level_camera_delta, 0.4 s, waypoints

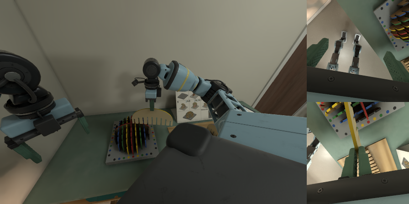R -6 331 428, 1 100 0, 9 0 100, 5. L -260 266 181, 0 100 0, 66 0 75, 110. Base. Head -49 34. Camera 624, 0 56 83, 100 0 0

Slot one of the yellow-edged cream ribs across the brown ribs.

R371511497501471500495 L500500500500500500500 B500500500
